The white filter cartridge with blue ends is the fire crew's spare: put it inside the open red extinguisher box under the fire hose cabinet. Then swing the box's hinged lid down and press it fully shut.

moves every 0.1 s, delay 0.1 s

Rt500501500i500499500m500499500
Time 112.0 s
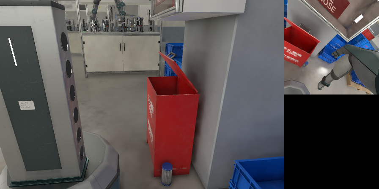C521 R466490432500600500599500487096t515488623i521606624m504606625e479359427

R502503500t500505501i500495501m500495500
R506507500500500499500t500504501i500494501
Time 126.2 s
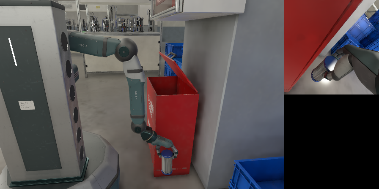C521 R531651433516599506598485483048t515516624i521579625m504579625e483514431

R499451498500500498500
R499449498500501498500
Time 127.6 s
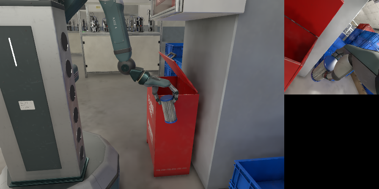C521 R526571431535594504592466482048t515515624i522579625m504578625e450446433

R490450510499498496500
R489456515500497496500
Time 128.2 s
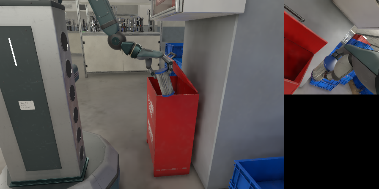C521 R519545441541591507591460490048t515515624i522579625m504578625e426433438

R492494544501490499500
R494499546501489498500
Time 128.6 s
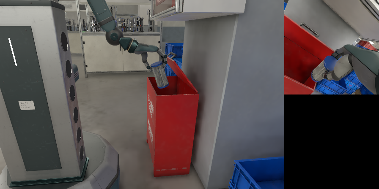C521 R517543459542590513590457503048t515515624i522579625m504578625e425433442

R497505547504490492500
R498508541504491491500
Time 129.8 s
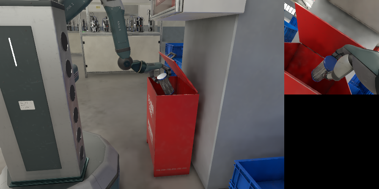C521 R531569482548583527585448508048t515515624i522579625m504578625e459457455

R525531495497503512500
R523531494497503514500
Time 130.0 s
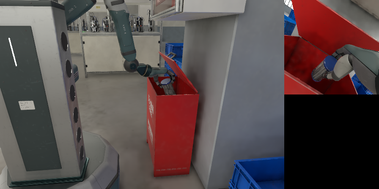C521 R536576481542588525589456507048t515515624i522579625m504578625e462461455

R520531493497503515500
R517531493497503515500
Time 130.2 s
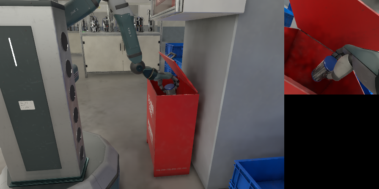C521 R540583480532592522594466506048t515515624i522579625m504578625e465465454

R515530493497503516500
R512529493497503516500
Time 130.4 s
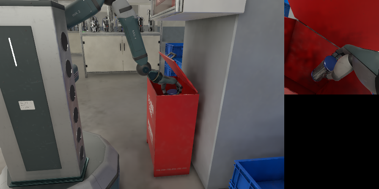C521 R543590478521596519597477505048t515515624i522579625m504578625e468469454

R509528493497503515500
R506528495497502515500
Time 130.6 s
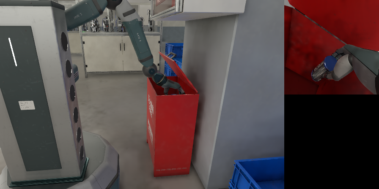C521 R545597477510598517599490503048t515515624i522579625m504578625e471473454

R504529496497502515500
R502533498497501515500
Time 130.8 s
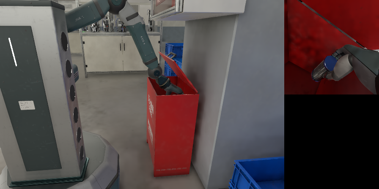C521 R546603476499599515600501502048t515515624i522579625m504578625e473478454

R500537501497500514500
R498540505496497513500
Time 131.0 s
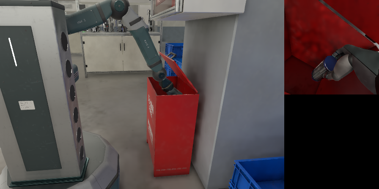C521 R546611476487598513599513501048t515515624i522579625m504578625e476485455

R497542508495494512500
R499542511495492509500
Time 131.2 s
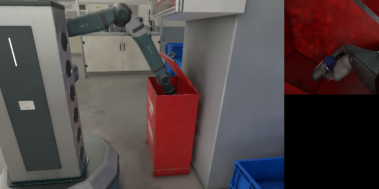C521 R545620477477597509597522503048t515515624i522579625m504578625e478494456

R501540514496491506500
R503535515497492503500
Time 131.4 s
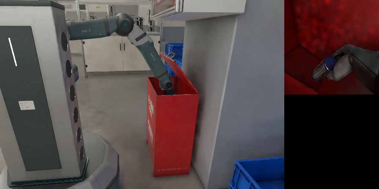C521 R545629479471596504595529508048t515515624i522579625m504578625e480504458

R504530514498494501500
R504521510499495500500
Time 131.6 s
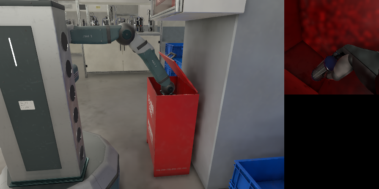C521 R545636483468595501594531513048t515515624i522579625m504578625e480512460

R502514507
R502506504500499499500
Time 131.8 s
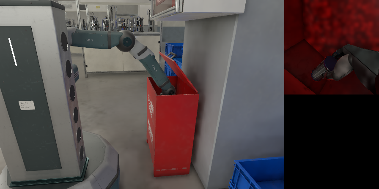C521 R546640484468595499593532516048t515515624i522579625m504578625e480517461

R500502501t502520497i498485498m501495500
R500500500t501507500i499495500m500498500
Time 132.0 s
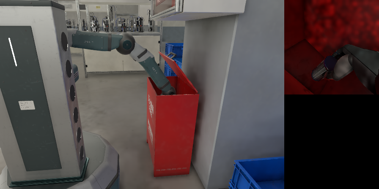C521 R546642485468595499594531516048t515515624i522579625m504578625e479518461

Rt500499500i500501500m500501500
Rt500497500i501503500m500503500
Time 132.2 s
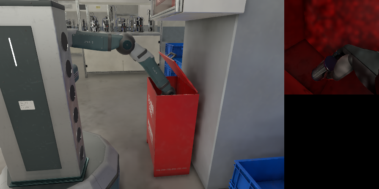C521 R546642485469595499594531516050t515514625i521580626m504579625e479518461

Rt500496500i501505500m500505500
R500499500t500491499i500508500m500509500
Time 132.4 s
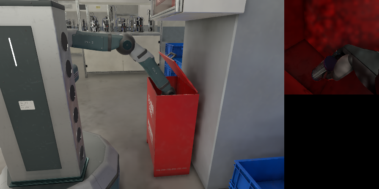C521 R546642485469595499594531516054t515512625i522582626m504581625e479518461

Rt500493500m500505500
Rt500497500i499502500
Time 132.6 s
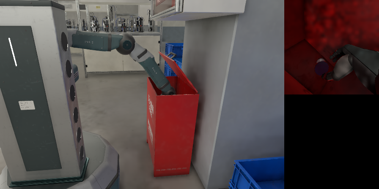C521 R546642485469595499594531516062t515508624i522586626m504586625e479517461

hold
Ri500498500
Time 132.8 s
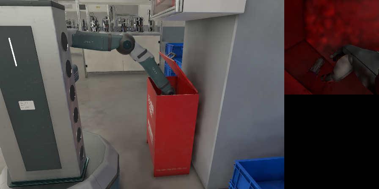C521 R546642485469595499594531516066t515506625i521588626m504587625e479517461

hold
hold
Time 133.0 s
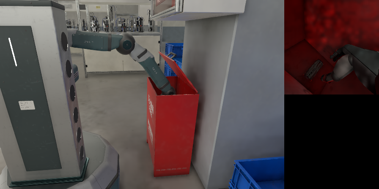C521 R546642485469595499594531516064t515507625i521587626m504587625e479517461

R499494498
R497486494500501500500
R495476490501503500500
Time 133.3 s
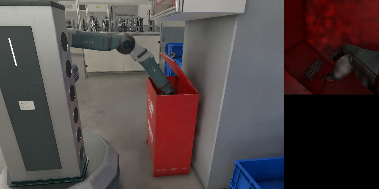C521 R546640484469595499594531516064t515507625i521587626m504587625e480514460

R494470488501505500500
R497464485502506497500
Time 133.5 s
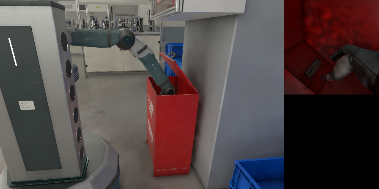C521 R545634482469595500594531514064t515507625i521587626m504587625e480506459

R500460483503507494500
R502459485504507492500
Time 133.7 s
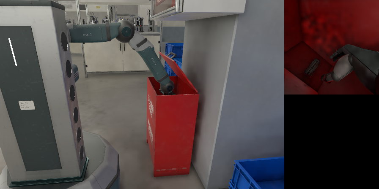C521 R544626479472596504596527510064t515507625i521587626m504587625e479496457

R504460488504506490500
R504463490503503488500
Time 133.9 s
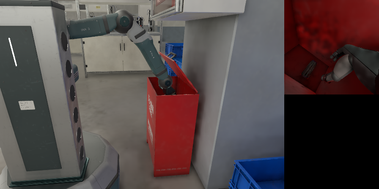C521 R545618476479598508598520505064t515507625i521587626m504587625e477487455

R502466492502500487500
R502472493501499486500
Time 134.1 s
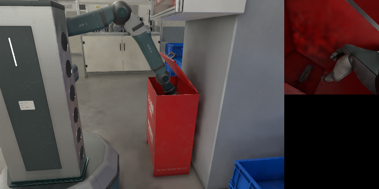C521 R546610474489599510599511504064t515507625i521586626m504587625e475481453

R502476494501499486500
R501479494501499486500
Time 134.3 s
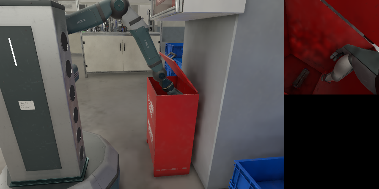C521 R547604473500599511600500505064t515507625i521586626m504586625e473476452

R500479493501499486500
R497477492501500485500
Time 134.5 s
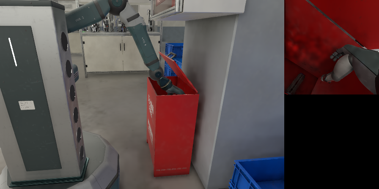C521 R548599471510599512599489506064t515507625i521586626m504586625e472473451

R493474491501500485500
R487470491501500487500
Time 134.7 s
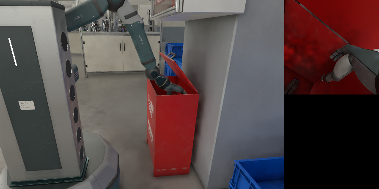C521 R547594470521597513597478506064t515507625i521586626m504586625e470470450

R481466491501500488500
R478465492501500490500
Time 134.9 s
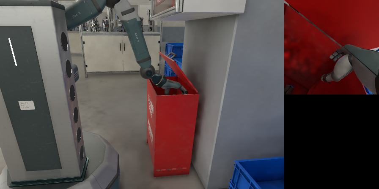C521 R544587468530594513595469506064t515507625i521586626m504586625e466464449

R477466494500500493500
R477468496500499495500
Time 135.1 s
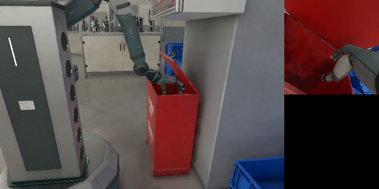C521 R540579466537592514592462505064t515507625i521586626m504586625e462458448

R477470496500499496500
R477472497
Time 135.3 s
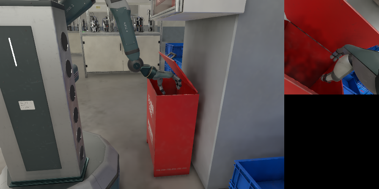C521 R535572465540590514591458506064t515507625i521586626m504586625e457453447

R476473497500499499500
R474472498499499500500
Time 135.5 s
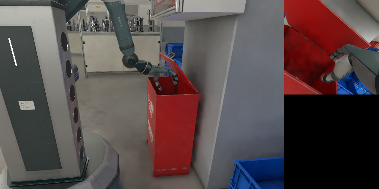C521 R530566465542590514590457506064t515507625i521586626m504586625e451447446

R473470498
R474468498498499501500
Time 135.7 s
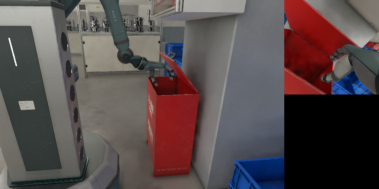C521 R524560464542590514590457507064t515507625i521586626m504586625e443442445

R476466499498498502500
R482462501498498502500
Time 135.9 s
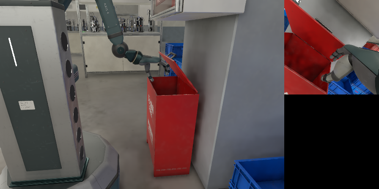C521 R518553463541590513590458509064t515507625i521586626m504586625e433436444

R490459502498498502500
R499461503498498502500
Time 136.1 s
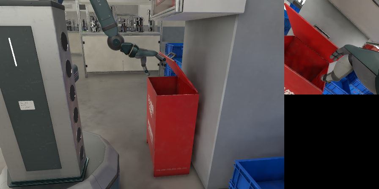C521 R515544464540591512590459511064t515507625i521586626m504586625e422432442

R507465505498498501500
R516471506498498501500
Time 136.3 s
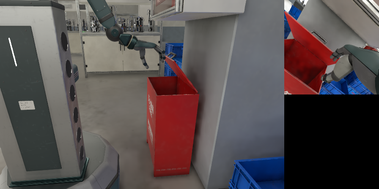C521 R515536464539591511591460512064t515507625i521586626m504586625e415430441

R523477507498498501500
R527487508498498502500
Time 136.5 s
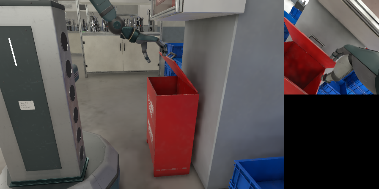C521 R519530466538592510591461514064t515507625i521586626m504586625e414430441

R527496508498498503500
R525506507498499503500
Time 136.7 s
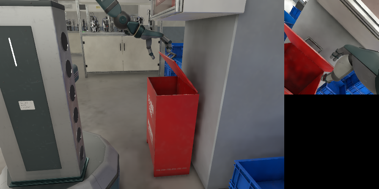C521 R525528467536593509591463516064t515507625i521586626m504586625e418431442

R522513506498499503500
R516518506498498503500
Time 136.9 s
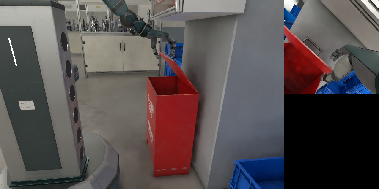C521 R530530469533594508592466517064t515507625i521586626m504586625e424432443

R508521505498498503500
R500520503
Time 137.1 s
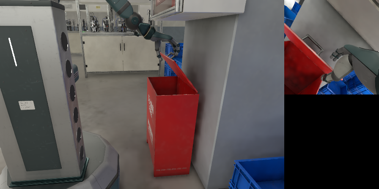C521 R533534470531595507593468519064t515507625i521586626m504586625e428434444

R493518501
R488515500
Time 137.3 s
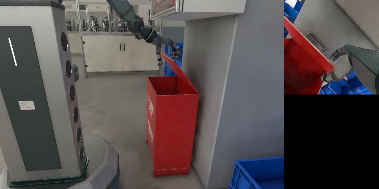C521 R532539470530595506593469520064t515507625i521586626m504586625e430435444

R485515499
R481518498
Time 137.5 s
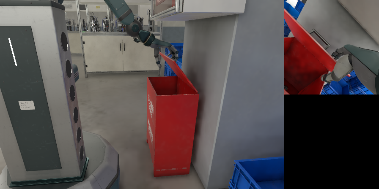C521 R530542470530595507593469520065t515507625i521588625m504587625e431435445

R478522498500499500500
R478527498i500498500
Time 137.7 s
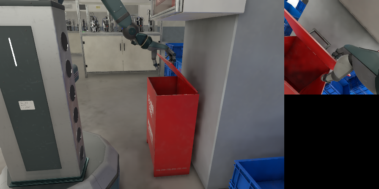C521 R526546470531595507593469520065t515507625i521588625m504587625e431435445

R479530498
R482532498i499497500
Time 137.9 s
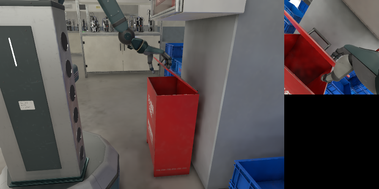C521 R521552469531595507593468521065t515507625i521588625m504587625e434437446

R484533498
R487532498
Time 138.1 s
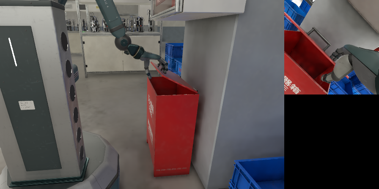C521 R517559469531595507593468521065t515507625i521587625m504587625e439439447

R490531499i500497500
R494525500
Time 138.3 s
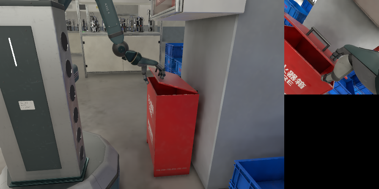C521 R515565468531595507593468521064t515507625i521586625m504587625e444443448

R496519500499499501500
R498512500
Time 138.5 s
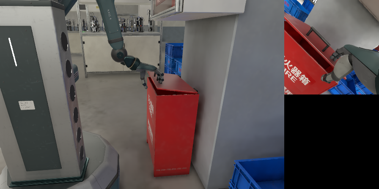C521 R514570468530595507593469521063t515507625i521585625m504587625e448445449

R499508500500500500500i501500500
R500505500i500501500
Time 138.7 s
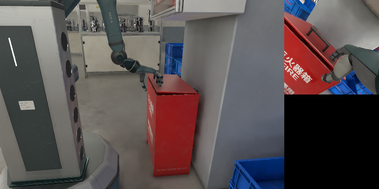C521 R513573468530595507593469522063t515507625i521584625m504587625e449447450

R500504500i500502500
R500503500
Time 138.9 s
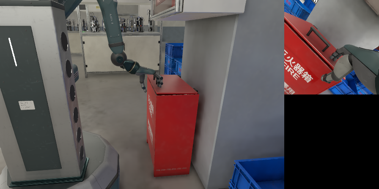C521 R513574468530595507593469522063t515507625i521585625m504587625e450447450

R500503500
R500502500
